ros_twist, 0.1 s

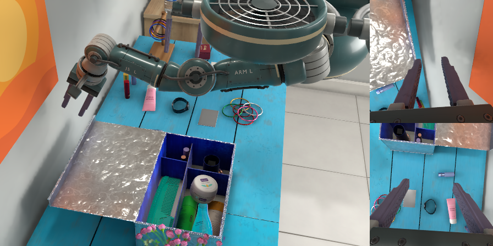R 344 -73 305, 1 42 -91, 100 0 1, 80. L 569 217 276, 44 -12 -89, 90 0 44, 36. Camera 134 1084 1041, 12 -75 -65, -98 -19 4

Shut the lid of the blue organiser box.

right_twist: {linear: {x: 0.000, y: -0.001, z: -0.079}, angular: {x: 0.00, y: 0.00, z: 0.00}}
right_gripper: {position: 0.080}
left_twist: {linear: {x: 0.002, y: 0.004, z: -0.079}, angular: {x: 0.00, y: 0.00, z: 0.00}}
left_gripper: {position: 0.036}
